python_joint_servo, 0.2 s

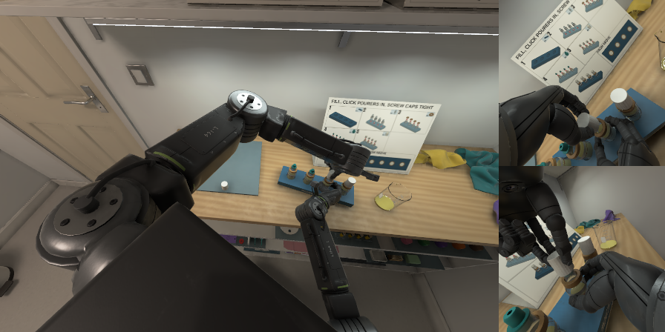R joints 15 -1 -42 83 -54 -60 145, 579 -2 908, 80 40 -45, 45 -89 0, 29, tips 12 18 104, 19 59 105, 5 59 105, -8 36 47, -18 35 43. L joints 85 13 -106 83 48 -73 97, 586 3 972, 0 0 -100, -97 -22 0, 19, tips 12 -21 104, 19 -52 106, 6 -53 106, -9 -36 47, -18 -35 43. Torso joints 814. Base. Head 36 52. Camera 115 45 1477, 50 36 -79, 59 -81 0
right.servo_j([0.257, -0.024, -0.741, 1.445, -0.937, -1.051, 2.523])
right.gripper.move(0.029)
right.move_thumb(0.012, 0.018, 0.104)
right.move_index(0.019, 0.059, 0.105)
right.move_middle(0.005, 0.059, 0.105)
right.move_ring(-0.008, 0.036, 0.047)
right.move_little(-0.018, 0.035, 0.043)
left.servo_j([1.477, 0.218, -1.841, 1.457, 0.834, -1.281, 1.690])
left.gripper.move(0.019)
left.move_thumb(0.012, -0.021, 0.104)
left.move_index(0.019, -0.052, 0.106)
left.move_middle(0.006, -0.053, 0.106)
left.move_ring(-0.009, -0.036, 0.047)
left.move_little(-0.018, -0.035, 0.043)
torso.move(0.814)
base.move(0.000, 0.000, 0.000)
head.move(0.626, 0.910)

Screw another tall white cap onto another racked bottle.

right.gripper.move(0.014)
right.move_thumb(0.014, 0.047, 0.094)
right.move_index(0.018, 0.044, 0.101)
right.move_middle(0.004, 0.045, 0.100)
right.move_ring(-0.008, 0.035, 0.047)
right.move_little(-0.018, 0.034, 0.044)
left.servo_j([1.476, 0.217, -1.842, 1.454, 0.833, -1.280, 1.690])
left.gripper.move(0.004)
left.move_thumb(0.017, -0.051, 0.092)
left.move_index(0.017, -0.035, 0.099)
left.move_middle(0.005, -0.039, 0.099)
